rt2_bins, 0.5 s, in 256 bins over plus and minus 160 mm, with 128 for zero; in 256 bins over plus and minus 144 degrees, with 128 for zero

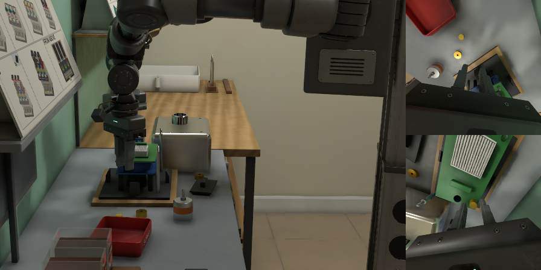R 609 -47 888, 0 0 -100, 66 75 0, 30. L 544 159 881, 0 0 -100, 79 -61 0, 27. Base. Camera 101 1509 1333, 18 -95 -26, -98 -19 2

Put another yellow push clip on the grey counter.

0 128 129 122 128 128 128 185 128 128 128 128 128 128 193 128 128 128
